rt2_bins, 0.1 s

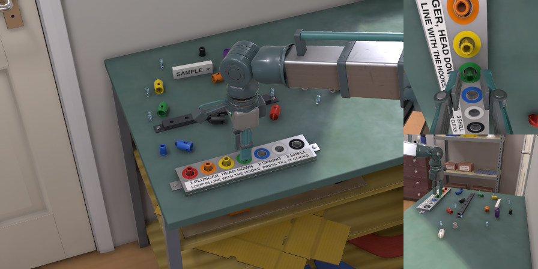R 580 -321 46, 0 0 -100, 16 -99 0, 25. Base. Camera 742 738 1059, -5 -74 -67, -99 11 -5

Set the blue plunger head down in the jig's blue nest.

0 142 124 129 128 128 109 188 128 128 128
